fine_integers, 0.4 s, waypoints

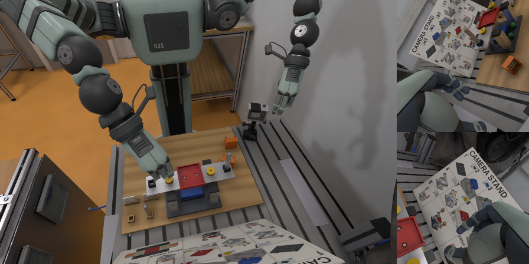R 598 -68 242, -7 17 -98, 89 46 1, 13, tips 13 21 104, 13 58 105, 6 37 61, -9 34 55. L 436 294 224, 0 1 -100, -86 52 0, 44, tips 13 -11 104, 20 -68 105, 5 -68 105, -8 -34 55. Base. Camera 844 -40 635, -65 13 -75, 20 98 0
59750,-6777,24156,-15549,-25508,-1554,1342,1271,2147,10412,1275,5803,10543,562,3695,6131,-860,3358,5521,43589,29416,22449,-15434,27320,94,4437,1270,-1082,10424,2015,-6800,10542,510,-6758,10471,-819,-3410,5512,0,0,0

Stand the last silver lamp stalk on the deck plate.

61184,-14151,19276,-20570,-21073,-2605,1359,1297,2150,10418,1312,5752,10462,559,3692,6128,-860,3358,5535,43591,29321,22487,-15430,27311,101,4456,1302,-1071,10418,2013,-6820,10543,508,-6777,10475,-817,-3410,5522,-2,-4,1
